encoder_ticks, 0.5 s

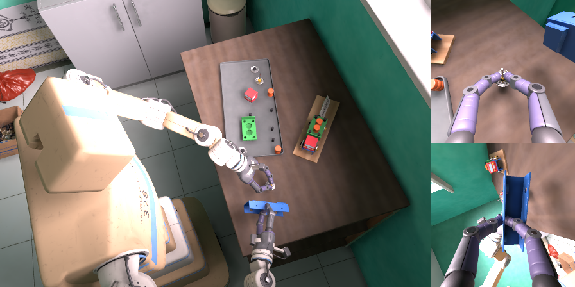R joints 66 55 -122 105 28 8 -97, 418 -142 129, 50 83 -26, -45 -1 -89, 0, tips 0 -6 145, 0 7 146. L joints 34 3 -54 80 -24 -51 135, 479 -49 45, 53 -44 -72, -64 -77 0, 3, tips 0 9 146, 0 -10 147. Torso joints 538. Base. Camera 222 -399 1257, 11 42 -90, 93 -37 -6
2802,2674,664,3245,2368,2136,947,0,0,-6,145,0,7,146,2440,2088,1433,2962,1775,1463,3586,3,0,9,146,0,-10,147,538,0,0,2048

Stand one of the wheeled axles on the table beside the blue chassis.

2744,2599,680,3020,2466,2400,840,0,0,15,133,0,-24,126,2440,2088,1432,2962,1775,1463,3586,0,0,3,144,0,-1,143,538,0,0,2048
